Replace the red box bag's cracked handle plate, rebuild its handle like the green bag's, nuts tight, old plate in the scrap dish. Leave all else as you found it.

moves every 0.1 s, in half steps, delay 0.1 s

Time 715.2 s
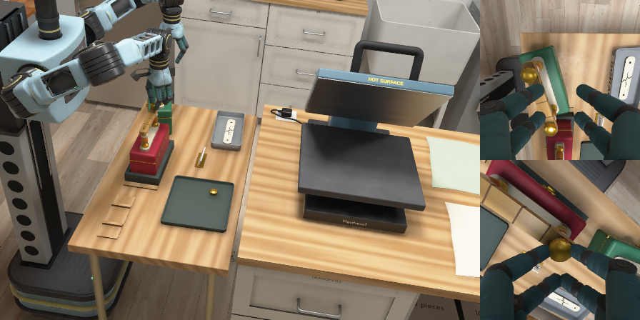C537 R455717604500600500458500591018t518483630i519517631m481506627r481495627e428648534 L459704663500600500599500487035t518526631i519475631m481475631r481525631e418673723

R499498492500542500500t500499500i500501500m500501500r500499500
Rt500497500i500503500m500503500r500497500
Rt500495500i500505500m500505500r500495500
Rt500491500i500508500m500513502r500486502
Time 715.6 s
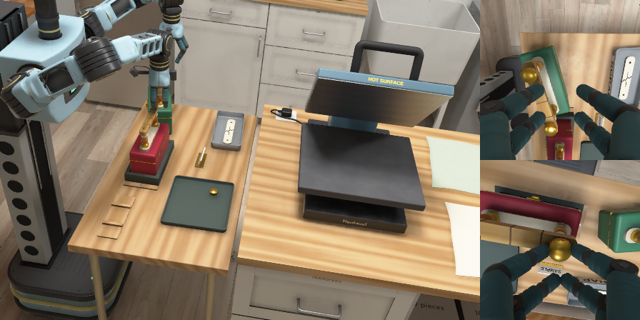C537 R455717603500600500493500600022t518481630i519519631m481508627r481493627e426646534 L458704663500600500599500487035t518526631i519475631m481475631r481525631e418673723

Rt500494500i500506500m500514503r500485503
Rm500512503r500487503
R498498500500494500500i500501500m500508502r500492502
R496494504500466500500r500495501
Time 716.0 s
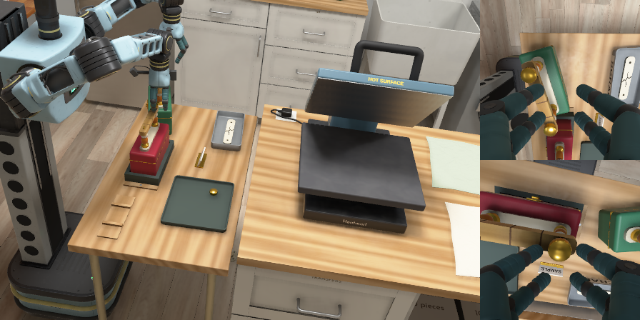C537 R455717603500600500493500600036t518474630i519526631m481521630r481479630e426646534 L458704663500600500599500487035t518526631i519475631m481475631r481525631e418673723

R495490510500430500500t500500501m500503501r500497501
R491490513500398500500
R489494515500378500500
R485498513500368500500
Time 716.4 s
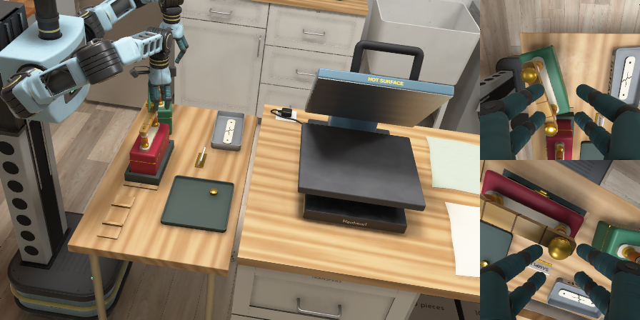C537 R455716604500600500460500592036t518473631i519526631m481525631r481475631e428648534 L458704663500600500599500487035t518526631i519475631m481475631r481525631e418673723

R481500510500364500500e514524499
R479500508500362500500
R476498504500362500500
R476498500500362500500
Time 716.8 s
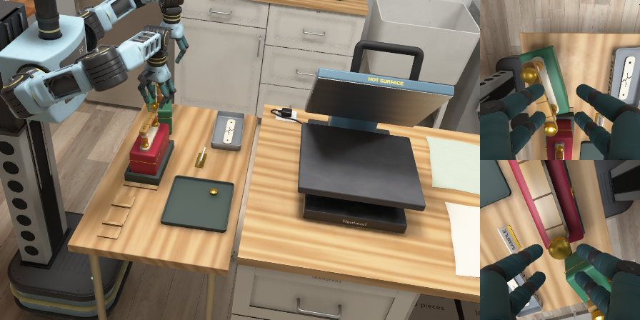C537 R452716607500600500406500534036t518473631i519526631m481526631r481474631e430652534 L459704663500600500599500487035t518526631i519475631m481475631r481525631e418673723

R476500496500364500500
R477500490500364500500
R479500486500364500500
R484498482500362500500
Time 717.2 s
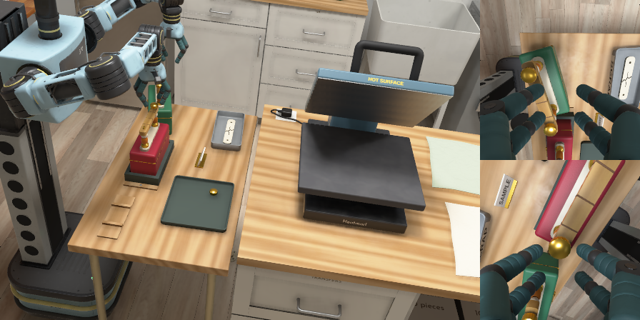C537 R449716607500600500407500463036t518474631i519526631m481526631r481474631e432657532 L458704663500600500599500487035t518526631i519475631m481475631r481525631e418673723

R486500481500362500500
R490500479500362500500e502522480
R492500477500364500500
R498498478500364500500
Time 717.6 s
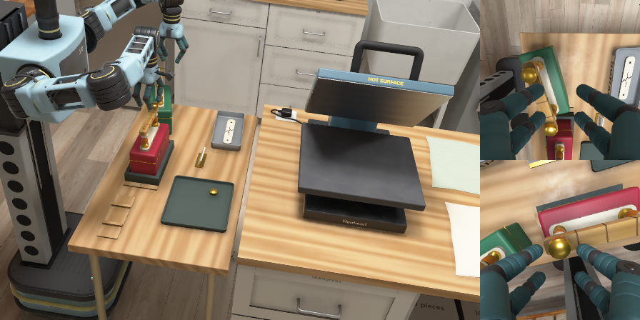C537 R446716604500600500464500407036t518474631i519526631m481526631r481474631e433662528 L458704663500600500599500487035t518526631i519475631m481475631r481525631e418673723

R502498476500362500500
R508500479498362500500
R512500481498362500500
R513500485500362500500
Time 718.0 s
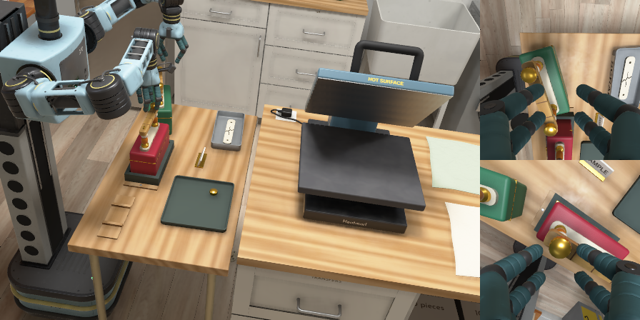C537 R447716600500600500553500415036t518474631i519526631m481526631r481474631e433666525 L458704663500600500599500487035t518526631i519475631m481475631r481525631e418673723

R515500487500362500500
R519500492500362500500e504516500
R520498496500364500500
R518500502500364500500
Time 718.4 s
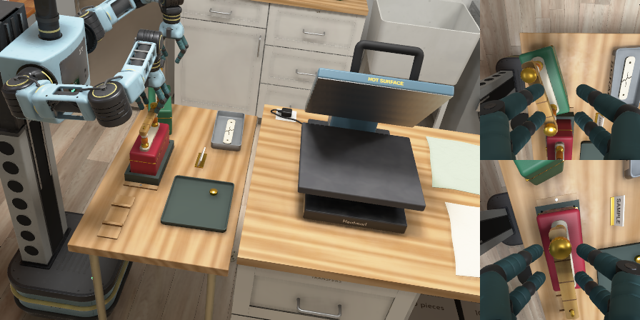C537 R450716598500600500598500482036t518474631i519526631m481526631r481474631e434671524 L458704663500600500599500487035t518526631i519475631m481475631r481525631e418673723

R518504506500364500500
R515506507500372498500
R511508509500388498500
R506506505500424498500
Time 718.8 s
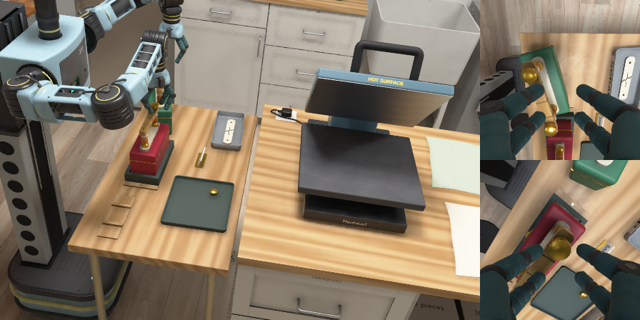C537 R454716599500600500581500559036t518474631i519526631m481526631r481474631e435673525 L459704663500600500599500487035t518526631i519475631m481475631r481525631e418673723

R502504502
hold
hold
R498498498500500500500
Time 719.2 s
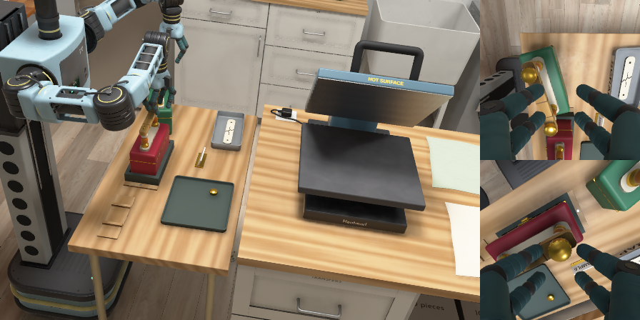C537 R455717600500600500557500582036t518474631i519526631m481526631r481474631e436675526 L458704663500600500599500487035t518526631i519475631m481475631r481525631e418673723

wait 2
Rt500512500i500488500m500489500r500512500
hold
Rt500502499i500498499m500497499r500503499
Rt501506497i500492497m500491497r500509497
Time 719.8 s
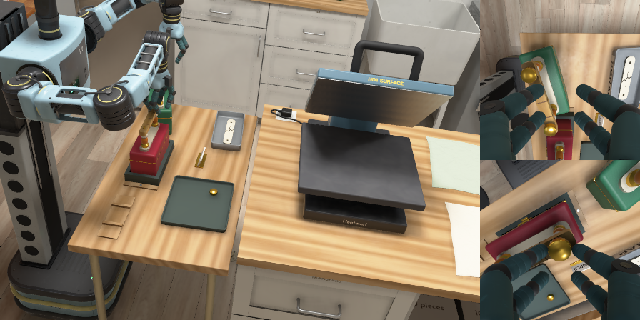C537 R455717600500600500557500582022t518481632i519519631m481519631r481482631e436675526 L458704663500600500599500487035t518526631i519475631m481475631r481525631e418673723

Rt501511495i500483493m500484493r500515493
Rt500515494i500477491m500479491r500521491
R494498497500518500500i500479491r500515493
R491498493500552500500t500515495i500479491m500490496
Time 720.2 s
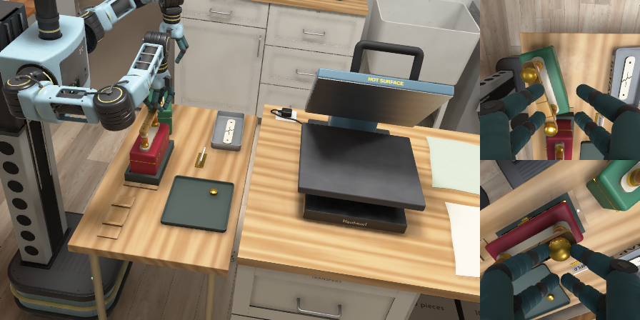C537 R455717600500600500557500582019t519483630i519517630m481506626r481494626e436675526 L459704663500600500599500487035t518526631i519475631m481475631r481525631e418673723

R485498489500588500500
R481498488500616500500e493484487
R477498490500630500500i500478491
R476498494500636500500
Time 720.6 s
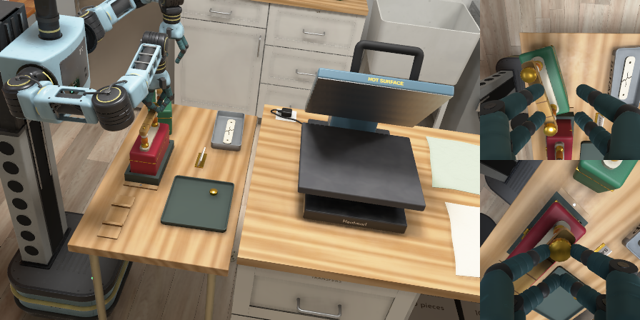C537 R453717599500600500581500558018t518483630i519517630m481506627r481494626e435674525 L459704662500600500599500487035t518526631i519475631m481475631r481525631e418673723

R476500498502638500500
R478500504502638500500
R477500508502638500500
R481498510500638500500e497476508
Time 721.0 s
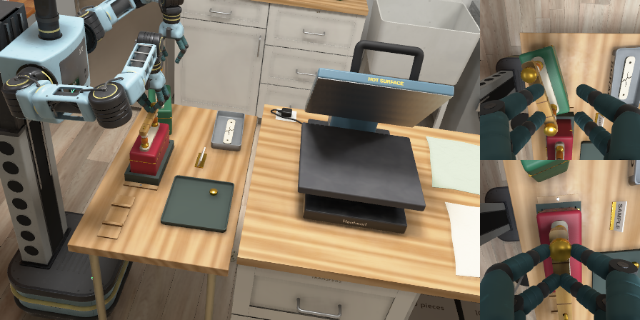C537 R449717598500600500596500471018t519483630i519518631m481506627r481494626e434671524 L458704662500600500599500487035t518526631i519475631m481475631r481525631e418673723

R483498514500638500500e497472512
R486500517500638500500e497470514
R490500519500636500500e498476518
R494498520500636500500e498474520
